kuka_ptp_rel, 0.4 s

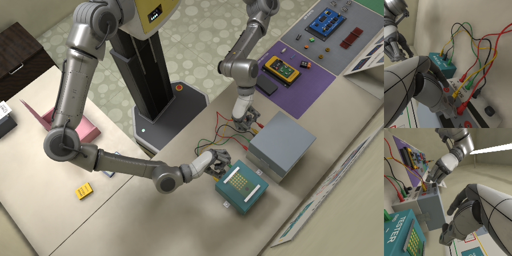R joints 19 68 -55 96 10 29 2, 607 -298 186, 72 36 -59, -4 88 48, 10, tips 17 32 122, 18 70 124, 7 47 80, -11 43 71. L joints 46 21 -70 105 27 -63 -25, 585 -87 147, 61 11 -78, 14 96 25, 10, tips 17 -32 122, 18 -70 124, 6 -47 80, -11 -43 71. Torso joints 864. Camera 758 -590 1234, -30 30 -91, 81 59 -7

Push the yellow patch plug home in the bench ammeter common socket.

R: PTP_REL {A1 -0.13, A2 0.06, A3 0.12, A4 0.21, A5 -0.01, A6 -0.12, A7 -0.07}
L: PTP_REL {A1 0.07, A2 1.39, A3 0.45, A4 7.65, A5 -0.57, A6 -5.79, A7 2.86}
L: GRIP(13.7)
L: SET_thumb({thumb_x 0.0, thumb_y 1.4, thumb_z 0.5})
L: SET_index({index_x 0.1, index_y -2.8, index_z 0.5})
